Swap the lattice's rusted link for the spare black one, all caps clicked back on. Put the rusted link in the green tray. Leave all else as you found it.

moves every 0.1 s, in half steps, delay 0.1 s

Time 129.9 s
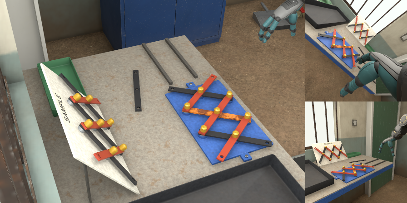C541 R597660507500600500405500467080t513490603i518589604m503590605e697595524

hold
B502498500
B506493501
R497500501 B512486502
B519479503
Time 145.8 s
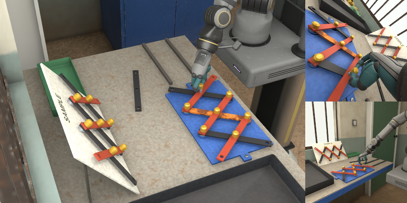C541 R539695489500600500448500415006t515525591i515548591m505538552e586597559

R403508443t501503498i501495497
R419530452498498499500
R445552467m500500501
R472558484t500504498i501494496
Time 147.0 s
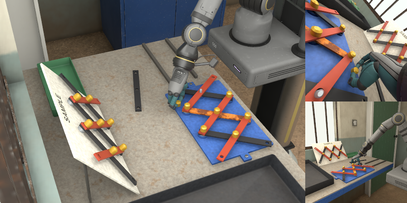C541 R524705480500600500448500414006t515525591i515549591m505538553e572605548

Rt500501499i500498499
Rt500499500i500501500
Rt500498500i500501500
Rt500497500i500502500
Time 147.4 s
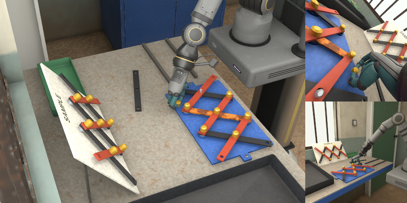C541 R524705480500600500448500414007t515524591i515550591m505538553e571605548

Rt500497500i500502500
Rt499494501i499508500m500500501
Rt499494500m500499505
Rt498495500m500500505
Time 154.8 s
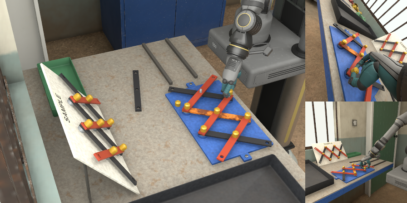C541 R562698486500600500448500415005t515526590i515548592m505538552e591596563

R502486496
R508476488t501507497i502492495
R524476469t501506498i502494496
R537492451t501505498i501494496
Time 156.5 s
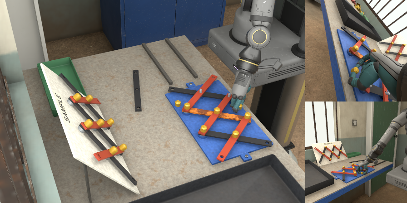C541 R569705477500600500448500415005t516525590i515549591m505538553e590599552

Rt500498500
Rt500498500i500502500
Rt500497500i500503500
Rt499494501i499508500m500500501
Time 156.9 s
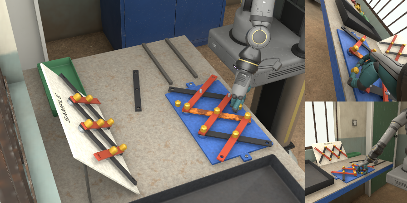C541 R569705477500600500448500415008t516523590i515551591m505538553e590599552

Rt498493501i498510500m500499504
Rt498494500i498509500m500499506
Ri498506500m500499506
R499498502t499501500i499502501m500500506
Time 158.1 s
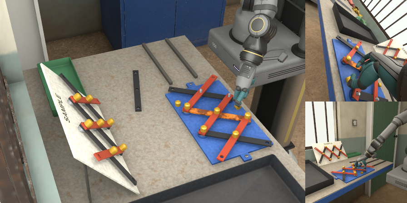C541 R570694470500600500448500415016t514519590i514560592m505536562e590598554

R510534456t500501500i500498500
R504536478
R502526492
hold
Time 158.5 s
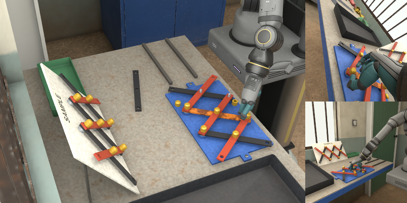C541 R572698463500600500448500415015t514520590i514559592m505536562e590601546

hold
hold
hold
R496500503t500502500i500497500
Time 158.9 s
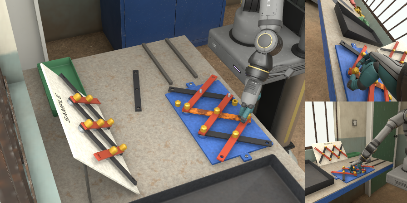C541 R572700463500600500448500415015t514520590i514559592m505536562e590601546

R496500505500502500500t501504500i501495500
Ri501495500
Rt501503500i501494500
R499498502t500502500i500495500
Rt500502500i501495500
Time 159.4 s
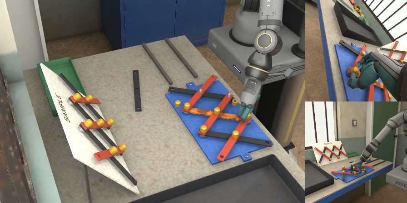C541 R572700463500600500447500415008t515524591i515552592m505536562e590601546

Rt500503500i500500499
Rt500502499i501496498
Rt501510495i502488493m500500498
Rt502516490i504482488m500500497
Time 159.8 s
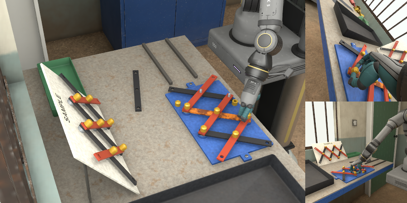C541 R572700463500600500447500415005t515526591i515551592m505536562e590601546

Rt502518489i504481486
R497498501503500499500t502519489i504480486m500500497
R495500497512500494500
R492502494524500487500t503519489i504480486m500500497
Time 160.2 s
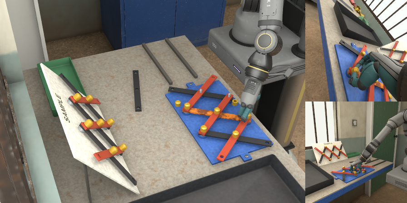C541 R572700463500600500447500415004t514527590i516550592m505536558e590602546

R491504491535500479500
R492504489539500474500
R492504489541500471500t504520488i504481487m500500498
R493504488540500473500
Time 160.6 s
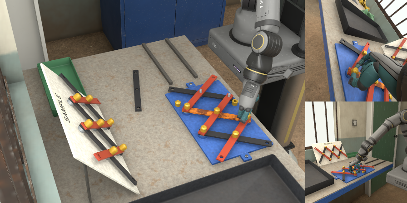C541 R571700462509598516447518417004t515525591i516548591m506536556e582605542

R494506490531500477500
R495508493518500486500m500501498
R498508499498500499500
R502506505481500511500
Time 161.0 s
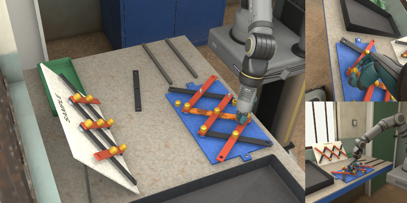C541 R571699462519594529450535420004t515525591i515547591m506537554e578607539

R503504508471500519500
R502502510464500525500
R504496511461500526500
R505490509460500523500
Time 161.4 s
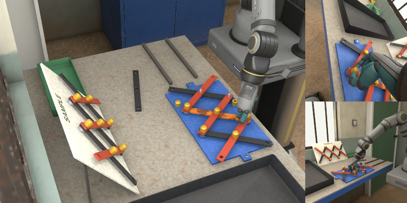C541 R571699462509598515448518417004t516526590i515548592m506537553e585603543

R505490507470500517500
Rt501515493i504485489
Rt500510495i503488492m500501499
R501498503t499507497i502490494
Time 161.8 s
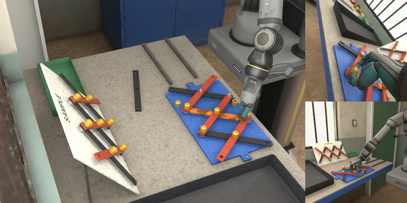C541 R572698463500600500447500415004t516526590i515548592m506537553e590601546

Rt500507497
hold
R499498502
hold
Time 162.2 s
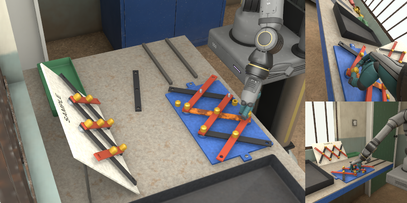C541 R572698463500600500447500415005t515526590i515549592m506538552e590601547

R499496502i502491494
R501484498t500506498i501492495
R507474490t500505498i501493496m500500501
R521476470t500504498i501494496
R536492453501498498500
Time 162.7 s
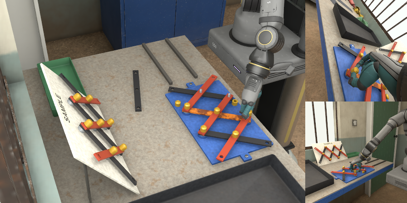C541 R573696462500600500447500415005t515525591i515549592m506538552e590601547

R539522452t500503499
R530548461i501495497
R517558479
R506552492m500499500
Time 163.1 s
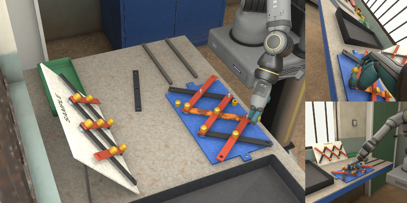C541 R578699455500600501447501415006t515525591i515549591m505538553e591604540

R501534498
Rt500503499
Rm500500501
hold
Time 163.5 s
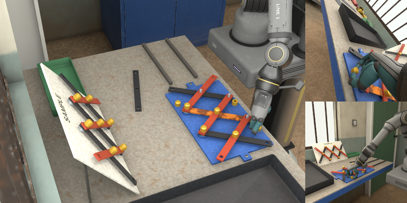C541 R579705454500600500447500415006t515525591i515549591m506538553e592606537

hold
Rt500502499i500497498
Rt500501500i500499500
Rt500499500i500501500
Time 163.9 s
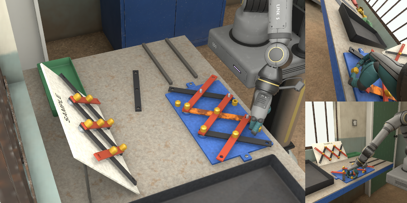C541 R579705454500600500447500415006t515525591i515549591m505538554e592606537

Rt500498500i500501500
Rt500497500i500502500
Rt500497500i500502500
R499500502t499494501i499508500m500499501
Rt499494500i499510500m500499504
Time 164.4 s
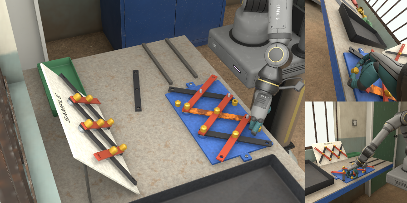C541 R578705454500600500447500415010t515522591i515551591m505538554e592606537

Ri499509500m500500505
Rt500496500i499506500m500500505
R497496501t500501500i499502500m500500505
R497480501t501508498i501493498m500500503
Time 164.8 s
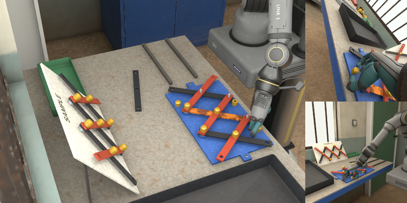C541 R579705454500600500447500415020t514516591i514561591m506537559e592606537

R496460500t501519494i503482493m500500499
R484438492t503527488i505475486m500500497
R468428484t500496502i499505503m500500501
R437440465t499487504m500500502
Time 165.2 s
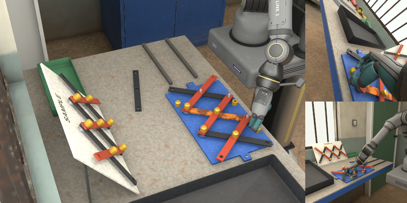C541 R578699454500600500447500415000t515534585i517544584m506537559e590604541

R412464451
R407496449t500493502m500500501
R417520456t500498501
R445534471
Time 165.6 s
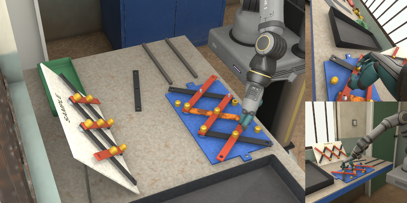C541 R566694447500600501447501415014t514520590i514558592m506537562e584607537

R468538487
R487530496
hold
hold
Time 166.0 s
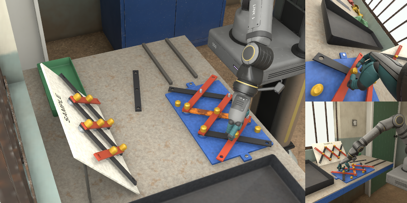C541 R561699444500600500448501415014t514520591i514558592m506537562e582610534

hold
hold
hold
Re512500497
Re527498495
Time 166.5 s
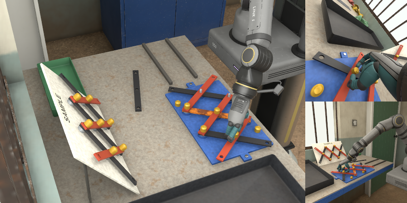C541 R561700444500600500447500415014t514520591i514558592m506537562e582610533

Re539498492
Re544500492
Re545502490
Rt500501500i500499500e542504491
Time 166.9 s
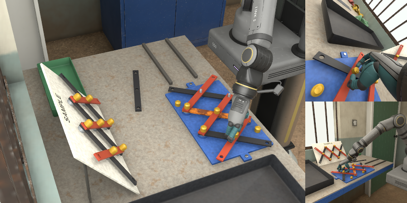C541 R561700444500600500447501415014t514520591i514558592m506537562e588610532

Rt501505500i501495500
R498498504
Rt500504500i500495500
Rt500502500i500495500
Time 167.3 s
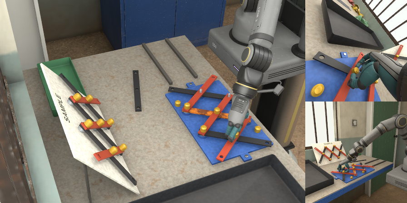C541 R561700445500600500447500415008t515524591i515554592m506537562e592610532

Ri501495500
Rt500502500i500500499
Rt500503498i501495497
Rt501511494i502487492m500500498
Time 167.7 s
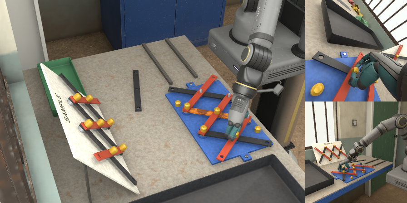C541 R561700445500600500447500415006t515526591i515552592m506537562e592610532

Rt502517490i504481488m500500497
Rt502518490
Rt502519489i504480488m500500497
hold
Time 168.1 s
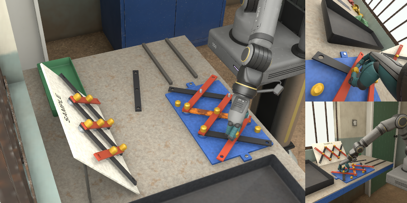C541 R561700445500600500447500415004t514527590i515551592m506537559e592610532

R500502504490502506500i504480487m500500497
R503506508481502513500t503519488
R505508513468500520500
R506510516463500522500m500500498
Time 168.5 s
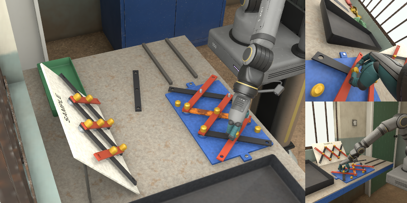C541 R561700445495600492447491416004t514527590i515551592m506537556e598610532

R507508517460500523500
R507506517459500525500
R508502515467498522500t503516492i505478485m500501498
R506504512476498517500i505476483
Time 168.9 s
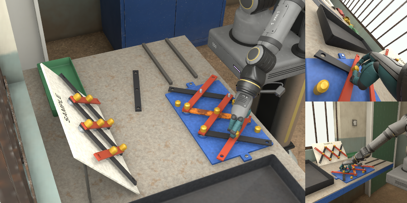C541 R561699446485595474449470420001t514532587i515555594m506537554e618616531

R502506505496498505500
R498508499514500494500
R495508496528500483500
R494506495537500478500
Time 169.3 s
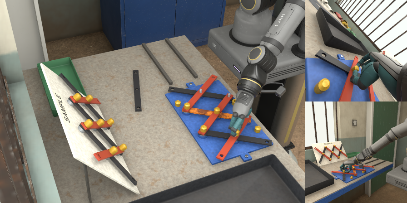C541 R561699446485596476449472419002t514531588i514554594m506538553e616615531

R493498492540500477500
R491488491540500477500
R493484492531498482500
hold
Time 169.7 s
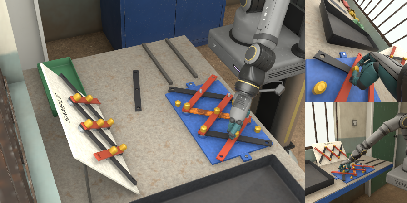C541 R561699445497600497446495416003t515529589i515552593m506538553e594609532

Rt502517491i505479485
Rt503518489
hold
hold
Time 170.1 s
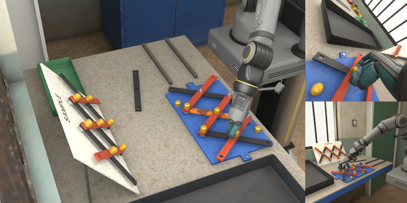C541 R561698445500600500447500415004t515528589i515552593m506538553e591609533

R494482499
R487470494t502514492i504482488
R463470480t501512493i503485490
R439480464t501510495i503486492
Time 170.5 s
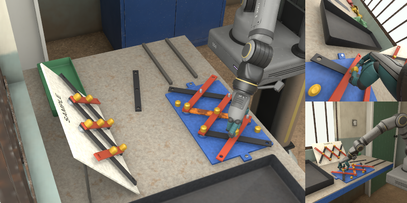C541 R560695444500600500447500415004t515528589i515552593m506538553e589609533

R413494450t501509496i502488493
R402506442t501508496i501489494
R416530453
R440552469t501507497i501490495
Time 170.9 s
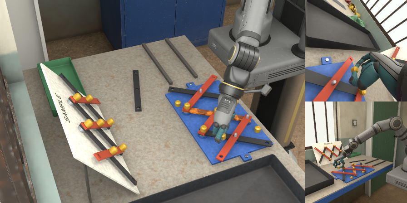C541 R547695436500600501447500415004t515528589i516551593m506538553e581616527

R468560484498502499500
R486552493i501491495
R494534499
hold
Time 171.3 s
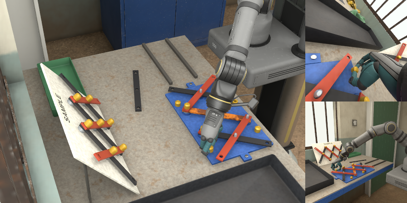C541 R543704434500600500447500415004t515528589i515551593m506538553e578621523

R499506502
hold
Ri501492496
R499502502
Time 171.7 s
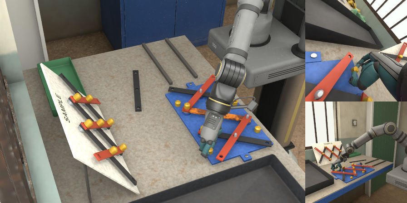C541 R543704434500600500447500415004t515527589i515551593m506538553e578621523

Rt501505498i501494498
Rt500502499i500498499
Rt500499500i500501500
Rt500499500
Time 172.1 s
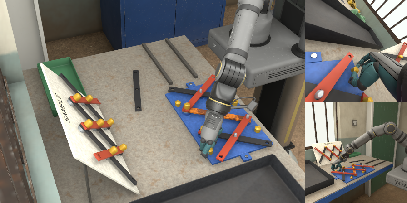C541 R543704434500600500447500415005t515527589i515552592m506538553e578621523

Rt500498500i500502500
Rt500497500i500503500
Rt499494502i499508500m500500501
Rt499493501i499509500m500499505
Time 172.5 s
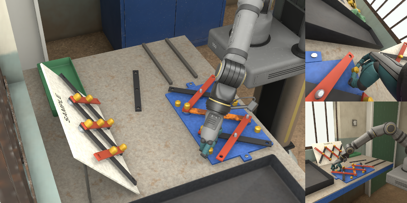C541 R543705434500600500447500415010t514523589i515554592m506538553e578621523

Rt500496501i499508500m500498506
Rt500499500m500499506
R499496502t500501500i499500500m500500505
R499482502i500498500
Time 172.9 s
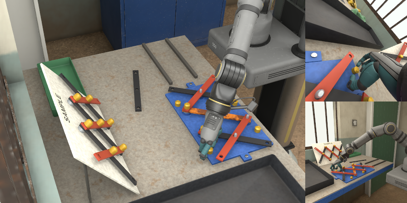C541 R543705434500600500447500415017t514519590i514562592m506536560e578621523

R499462502i500497500
R497440510
R493428523
R487438554m500500501
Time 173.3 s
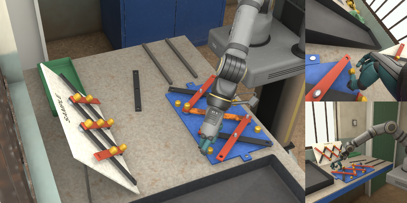C541 R543698435500600500446500416015t514520590i514559592m506537562e578618526

R483462581
R483494587
R486520575
R489534550
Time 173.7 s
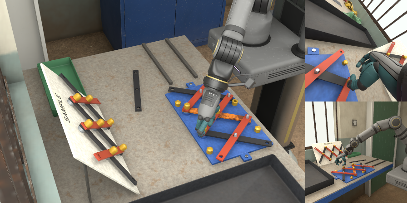C541 R540694446500600499447499415015t514520590i514559592m506537563e578610534

R493538528
R497528512
hold
R499506502
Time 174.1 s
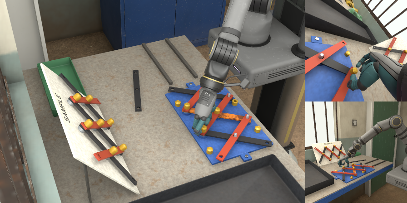C541 R540699449500600500447500415015t514520590i514559592m506537563e578611534

hold
hold
R499500502500498500500t500502500i500497500
R502500501t501505500i501495500
Ri501495500
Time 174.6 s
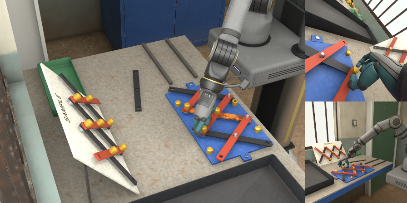C541 R540700449500600500447500415012t514522590i514556592m506537563e578611534

Ri501495500
R499498502i500495500
Rt500501500i500495500
Rt500502500i500501500
Rt500502499i501496498
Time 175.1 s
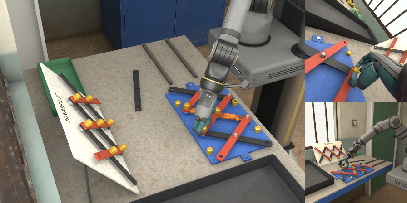C541 R540700449500600500447500415006t515525591i515552592m506537563e578611534

Rt501510495i503489493m500500498
Rt502517490i504482488m500500497
Rt502518490i503482488
R499498502497500501500t503519489i503480487m500500497
